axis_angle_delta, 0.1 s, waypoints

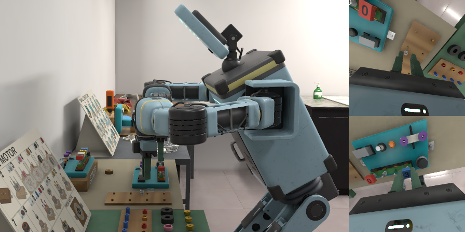R 376 -39 880, 0 0 -100, -3 -100 0, 19. L 432 171 876, 0 0 -100, -19 98 0, 20. Base. Camera 446 1525 1297, -8 -98 -16, -100 7 2

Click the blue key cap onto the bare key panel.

right position: 0.0 0.0 -0.7; rotation: 0.27 -0.89 0.37 0.1; gripper: 0.0
left position: 0.0 0.0 0.0
base: 0.0 0.0 0.0
